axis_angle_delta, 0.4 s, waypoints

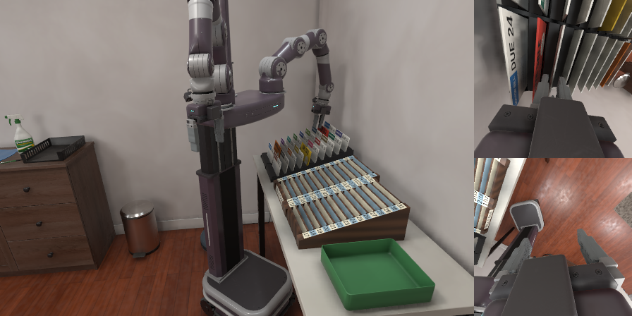R 214 -403 395, 0 0 -100, 0 -100 0, 94. L 125 555 204, -13 -13 -98, -71 -68 18, 20. Base. Camera 831 -977 671, -61 70 -37, 77 64 -5

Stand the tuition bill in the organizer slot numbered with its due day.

right position: 0.0 0.0 0.0; rotation: 0.32 0.95 -0.03 0.1
left position: -0.4 -0.4 -3.0
base: 0.0 0.0 0.0
